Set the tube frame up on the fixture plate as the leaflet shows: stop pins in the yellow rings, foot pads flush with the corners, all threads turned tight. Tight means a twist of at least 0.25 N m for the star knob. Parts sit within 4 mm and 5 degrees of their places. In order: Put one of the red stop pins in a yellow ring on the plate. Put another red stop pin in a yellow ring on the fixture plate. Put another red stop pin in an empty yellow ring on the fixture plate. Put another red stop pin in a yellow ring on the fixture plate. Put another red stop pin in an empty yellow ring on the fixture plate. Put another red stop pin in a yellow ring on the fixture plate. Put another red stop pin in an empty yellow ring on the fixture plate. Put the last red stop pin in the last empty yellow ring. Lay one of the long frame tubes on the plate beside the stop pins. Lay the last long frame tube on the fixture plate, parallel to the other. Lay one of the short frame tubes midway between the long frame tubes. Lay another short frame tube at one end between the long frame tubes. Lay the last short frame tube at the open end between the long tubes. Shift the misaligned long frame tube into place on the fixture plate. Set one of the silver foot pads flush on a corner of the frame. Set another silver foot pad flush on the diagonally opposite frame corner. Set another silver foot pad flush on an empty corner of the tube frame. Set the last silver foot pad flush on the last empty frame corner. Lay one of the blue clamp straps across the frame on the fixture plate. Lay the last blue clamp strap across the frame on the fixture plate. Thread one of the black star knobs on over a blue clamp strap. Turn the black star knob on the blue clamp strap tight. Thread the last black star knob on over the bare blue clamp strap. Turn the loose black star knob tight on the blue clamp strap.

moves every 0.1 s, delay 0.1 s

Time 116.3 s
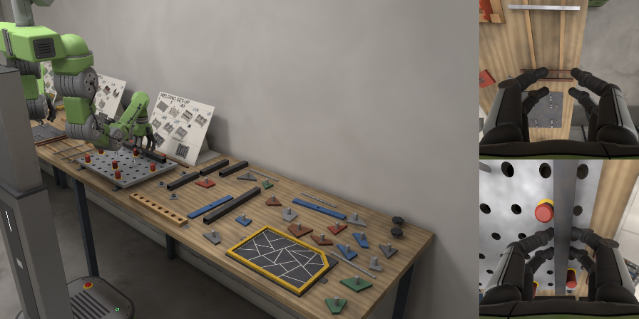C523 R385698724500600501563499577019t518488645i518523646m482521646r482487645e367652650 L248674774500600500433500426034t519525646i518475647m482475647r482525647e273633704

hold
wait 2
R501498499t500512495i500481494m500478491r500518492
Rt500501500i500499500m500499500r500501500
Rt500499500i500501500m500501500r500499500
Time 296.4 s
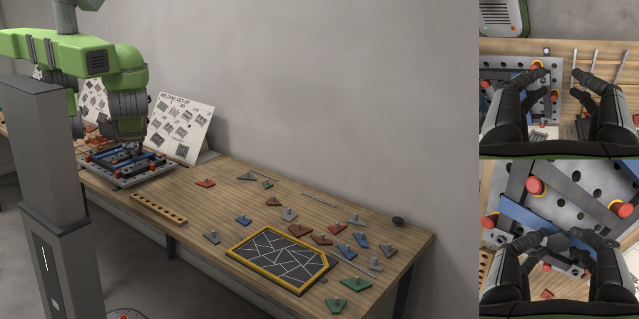C523 R379687698500600500494500600034t518475646i518525646m482525647r482474647e399632623 L307674717500600499426500567039t518527646i518472646m482473646r482527646e333630647

R501498499500440500500
R500499498500440500500
R500500498500440500500
R500499498500440500500
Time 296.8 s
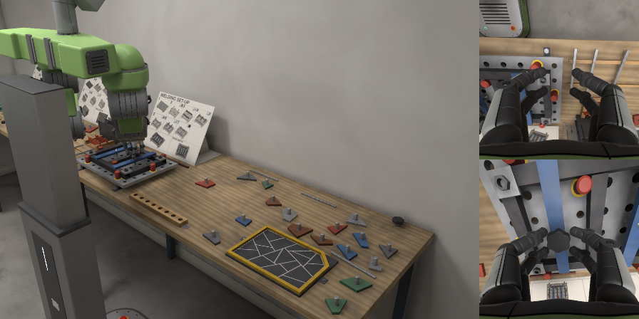C523 R379687698500600500419500558034t518475646i518525646m482525647r482474647e399631623 L307674717500600499426500567039t518527646i518472646m482473646r482527646e333630647

R500498498500440500500
R500499498500440500500
R500499498500439500500
R500499499500440500500
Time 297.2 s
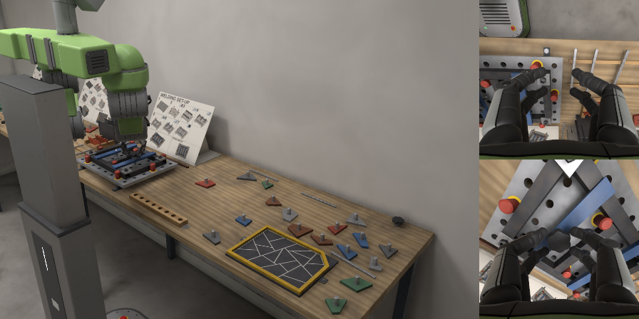C523 R379687698500600500404500473034t518475646i518525646m482525647r482474647e399630623 L307674717500600499426500567039t518527646i518472646m482473646r482527646e333630647

R500499499500440500500
R500499498501440501500
R501499498501440501500
R501499498500440500500
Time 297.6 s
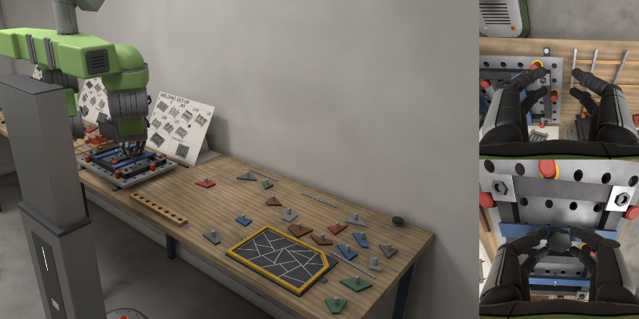C523 R379687698499600500461500408034t518475646i518525646m482525647r482474647e400628623 L307674717500600499426500567039t518527646i518472646m482473646r482527646e333630647

R500498498500440500500
R500499498500440500500
R500499498501440500500
R500499498501440500500
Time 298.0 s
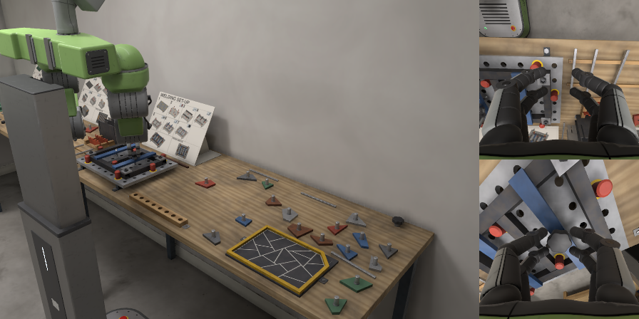C523 R379687698500600499547500412034t518475646i518525646m482525647r482474647e399626623 L307674717500600499426500567039t518527646i518472646m482473646r482527646e333630647

R500499498500440500500
R500499499500440500500
R500499499501440500500
R501499498501441500500t500501500i500499500m500498500r500502500
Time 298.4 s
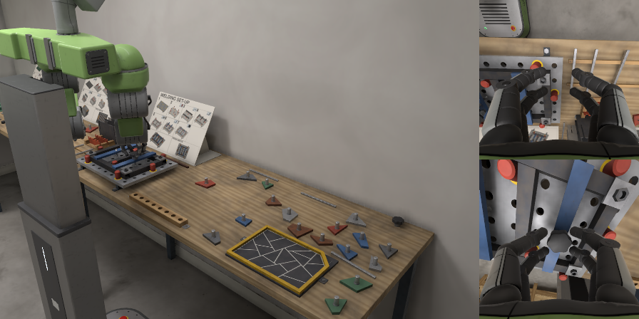C523 R379687698500600500598500482034t518475646i518525646m482525647r482474647e399623623 L307674717500600499426500567039t518527646i518472646m482473646r482527646e333630647

R501499498500440500500t500506500i500494500m500493500r500507500
R500499498500441500500t500512500i500488500m500488500r500512500
R500498499500458500500t500504499i500495499m500494498r500506498
R500499498500481500500t500511496i500483494m500482493r500518493
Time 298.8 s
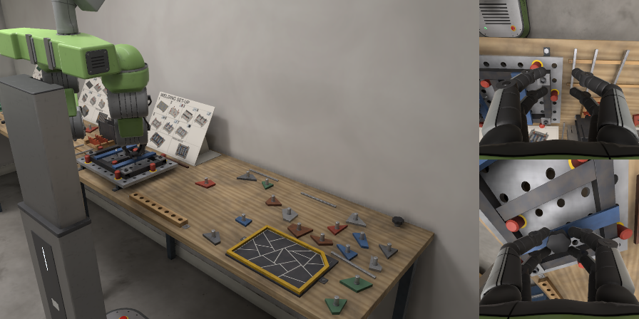C523 R379687698500600500578500562019t518483647i518518647m482518647r482481647e399621623 L307674717500600499426500567039t518527646i518472646m482473646r482527646e333630647

Rt500517491i500473486m500472485r500528485
Rt500516493i500477489m500475488r500526488
R500498499500518500500e500495502 Le499501501
R500498499500542500500i500478489
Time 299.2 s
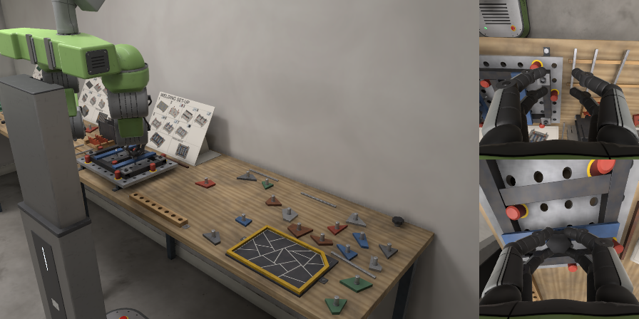C523 R379687698500600500575500567014t519485645i518515645m482515645r482484645e399620623 L307674717500600499426500567039t518527646i518472646m482473646r482527646e333630647

R500498499500556500500t500516493i500477489m500475488r500526488
R500498499500560500500t500518491i500474486m500471485r500529485
R500498499501561500500t499520489i500470483m500468482r500532482
R500498499501560500500t499520490i500471484m500469483r500532483
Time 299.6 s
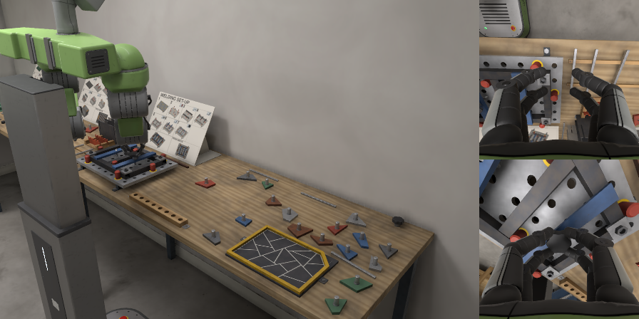C523 R379687698500600499600500491013t519485645i518515645m482515645r482484645e399623623 L307674717500600499426500567039t518527646i518472646m482473646r482527646e333630647

R500497499500560500500
R500497499500560500500i500470484
R500498499500560500500
R500498499500560500500
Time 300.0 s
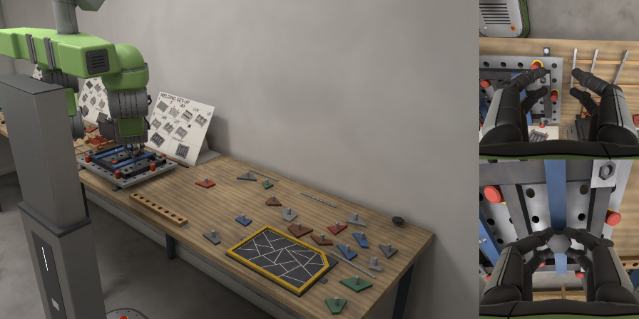C523 R379687698500600500555500417013t519486644i518515645m482515645r482485645e399626623 L307674717500600499426500567039t518527646i518472646m482473646r482527646e333630647

R500498499500560500500
R500498499500560500500
R500498499500560500500
R500498499500560499500
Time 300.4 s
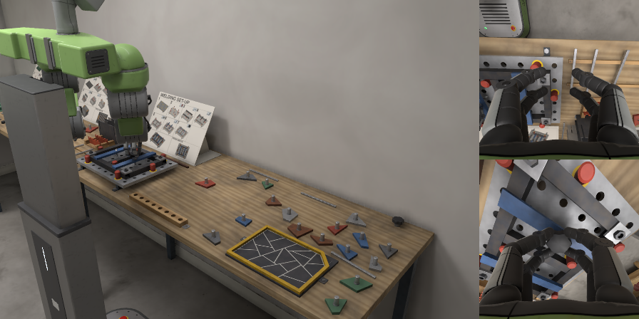C523 R379687698499600500470499405013t519486644i518515645m482515645r482485645e400628623 L307674717500600499426500567039t518527646i518472646m482473646r482527646e333630647

R500498499500560499500
R500498499500560500500
R500498499500560500500
R500498500500561500500
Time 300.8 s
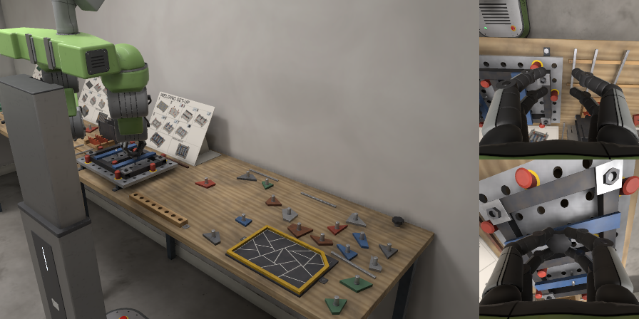C523 R379687698500600500407500463013t519486644i518515645m482515645r482485645e399630623 L307674717500600499426500567039t518527646i518472646m482473646r482527646e333630647

R500498500500560500500t499519491i501471484r501530484
R500498499500560500500
R500498499500560500500
R500498499500560500500t499517492i501473486m501472485r501528486
